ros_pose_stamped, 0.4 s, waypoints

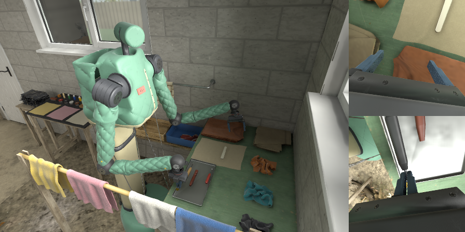R 436 -193 865, 0 0 -100, 100 0 0, 4. L 684 470 913, 26 -33 -91, -97 -9 -25, 110. Base. Camera 836 -1029 1974, -37 77 -53, 92 40 -6
right_pose: {position: {x: 0.4362, y: -0.1935, z: 0.8651}, orientation: {x: -0.706, y: -0.708, z: 0.001, w: 0.001}}
right_gripper: {position: 0.0044}
left_pose: {position: {x: 0.6838, y: 0.4696, z: 0.9126}, orientation: {x: 0.707, y: -0.674, z: 0.213, w: 0.030}}
left_gripper: {position: 0.1100}
base: {forward: 0.0000, left: 0.0000, turn_left: 0.000}

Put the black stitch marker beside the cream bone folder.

right_pose: {position: {x: 0.4944, y: -0.0629, z: 0.8739}, orientation: {x: -0.706, y: -0.708, z: 0.001, w: 0.001}}
right_gripper: {position: 0.0026}
left_pose: {position: {x: 0.6839, y: 0.4698, z: 0.9123}, orientation: {x: 0.707, y: -0.674, z: 0.213, w: 0.030}}
